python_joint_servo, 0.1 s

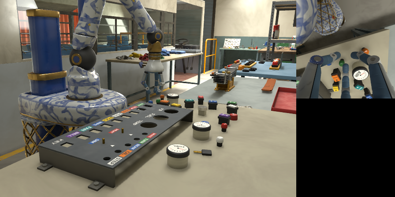R joints -13 11 32 133 -10 39 9, 295 214 59, 0 -1 -100, 74 68 0, 31, tips 0 -23 147, 20 12 146, -20 12 146. Torso joints 495. Base. Camera 847 -855 322, -46 85 -24, 88 48 1
arm.servo_j([-0.221, 0.186, 0.560, 2.315, -0.168, 0.676, 0.161])
arm.gripper.move(0.031)
arm.move_thumb(0.000, -0.023, 0.147)
arm.move_index(0.020, 0.012, 0.146)
arm.move_middle(-0.020, 0.012, 0.146)
torso.move(0.495)
base.move(0.000, 0.000, 0.000)

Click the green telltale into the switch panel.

arm.servo_j([-0.209, 0.177, 0.559, 2.310, -0.158, 0.688, 0.140])
arm.gripper.move(0.032)
arm.move_index(0.021, 0.012, 0.146)
arm.move_middle(-0.021, 0.012, 0.146)
